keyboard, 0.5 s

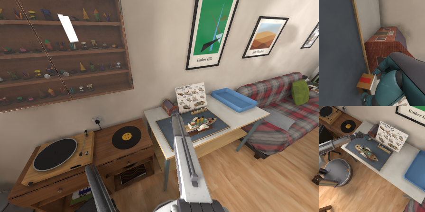R 204 780 894, 61 73 31, -46 0 89, 18, tips 15 22 122, 15 73 123, 6 36 86, -8 31 78, -18 32 70. Base. Camera 812, 0 58 81, 100 0 0

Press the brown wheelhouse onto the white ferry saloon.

> x18 thumb 1 9 -3 index 1 -10 -2 middle 1 -2 -4 ring 0 -1 -4 little 1 -1 -4
